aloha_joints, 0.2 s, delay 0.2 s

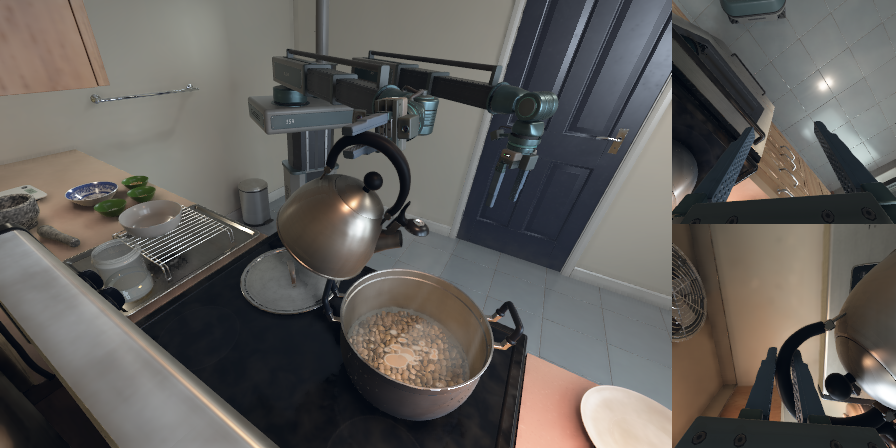R joints -1 155 175 -91 -61 9, 901 -366 1369, 49 -87 1, 13 6 -99, 18. L joints 0 139 201 0 -90 0, 794 170 1127, 0 0 -100, 0 100 0, 80. Torso joints 878. Camera 1251 -566 1489, -75 39 -53, 44 90 4
[0.001, 0.139, 0.201, 0.001, -1.569, -0.001, 1.00, -0.015, 0.155, 0.175, -1.587, -1.070, 0.150, 0.23, 0.878]

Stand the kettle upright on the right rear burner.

[0.001, 0.139, 0.201, 0.001, -1.568, -0.001, 1.00, 0.059, 0.141, 0.161, -1.534, -1.111, 0.354, 0.00, 0.878]
